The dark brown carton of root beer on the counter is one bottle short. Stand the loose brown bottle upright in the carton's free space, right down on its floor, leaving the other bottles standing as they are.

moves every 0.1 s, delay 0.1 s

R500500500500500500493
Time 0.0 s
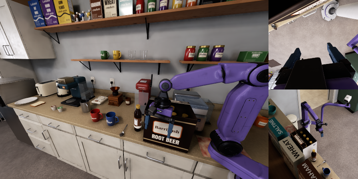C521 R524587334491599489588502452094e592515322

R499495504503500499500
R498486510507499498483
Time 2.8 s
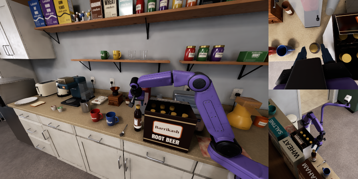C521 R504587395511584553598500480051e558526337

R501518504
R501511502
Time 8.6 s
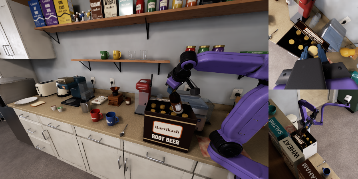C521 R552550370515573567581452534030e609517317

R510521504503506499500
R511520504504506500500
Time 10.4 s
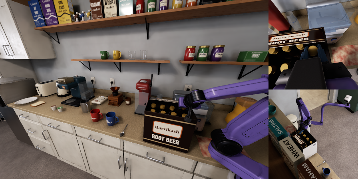C521 R577581377523568569595500469030e622521310

R504509506495503504500
R503510506494502503500
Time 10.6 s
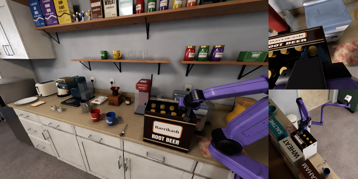C521 R578583378523571567594501466030e621520310

R503509506493501502500
R502509506493500501500
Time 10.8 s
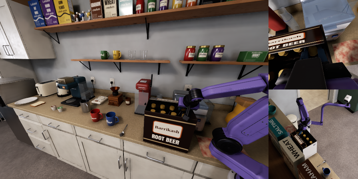C521 R578586380522576561594501465030e619519311

R501508506494499501500
R501507505496499501500
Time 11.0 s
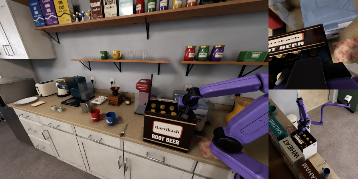C521 R579588381521579558594500465030e618518312

R500506504497498501500
R500504503497498501500
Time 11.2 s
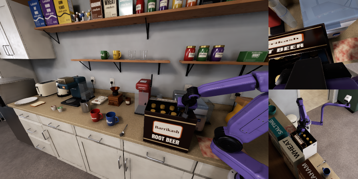C521 R579590382520581555594500466030e617518313

R500502502498498500500
hold
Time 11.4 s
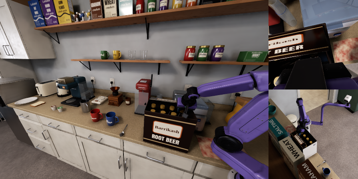C521 R579591383518582554595500468030e617518313

R500499500
hold
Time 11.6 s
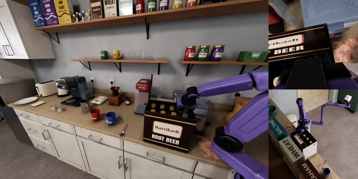C521 R579591383518582554595500468030e617518313

hold
R500500500
R500501500
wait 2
R501502500500500500510
R501502500500500500509
hold
